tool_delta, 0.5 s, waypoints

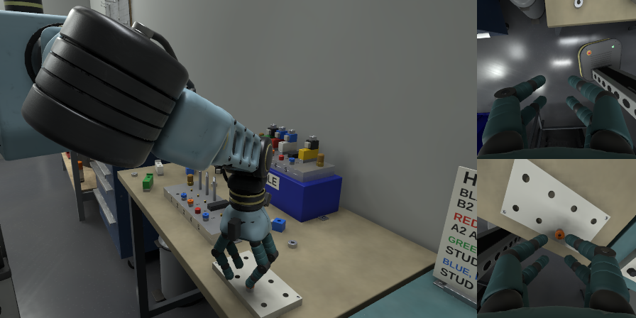R 20 372 505, 0 100 1, 88 0 -47, 24, tips 19 -20 131, 19 20 131, -19 20 131, -19 -20 131. L -550 257 1120, 0 100 0, 46 0 -89, 32, tips 19 24 131, 19 -24 131, -19 -24 131, -19 24 131. Base. Camera 1288, 1 30 95, 100 -2 0

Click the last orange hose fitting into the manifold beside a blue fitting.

R495506526500499500499t500500500i500500500m500499500r500500500 L500500500500500500501t500500500i500500500m500500500r500500500 B500500500
